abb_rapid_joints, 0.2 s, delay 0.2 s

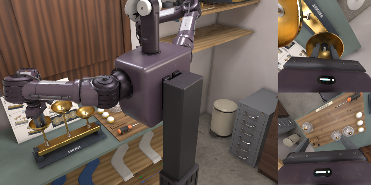R joints -24 129 23 109 -76 32 157, 424 -368 365, -7 -3 -100, 48 88 -6, 110. L joints 100 49 -113 81 -76 9 157, 540 332 216, 0 1 -100, -57 82 1, 33. Torso joints 857. Base. Camera -525 640 933, 62 -61 -49, -71 -70 -4
T_ROB_R: MoveAbsJ [-23.7,128.8,22.7,109.2,-75.7,31.6,156.5], vmax, fine, tool0;
T_ROB_R: g_MoveTo 110.0;
T_ROB_L: MoveAbsJ [100.3,49.2,-113.3,81.3,-75.8,8.5,156.7], vmax, fine, tool0;
T_ROB_L: g_MoveTo 33.3;
Set_torso [857.0];
Set_base [0.0,0.0,0.0];

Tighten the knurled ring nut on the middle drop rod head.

T_ROB_L: MoveAbsJ [100.3,49.1,-113.2,81.2,-75.9,8.5,156.7], vmax, fine, tool0;
T_ROB_L: g_MoveTo 0.3;
